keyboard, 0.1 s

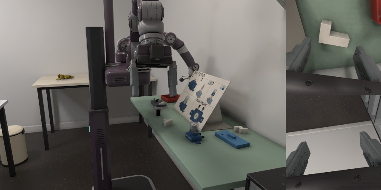R 30 139 566, 3 92 -38, 97 6 24, 94. L 365 427 1581, 0 100 0, 8 0 100, 80. Base. Camera 1284, 0 25 97, 100 1 0

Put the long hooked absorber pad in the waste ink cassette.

L> f7 x3
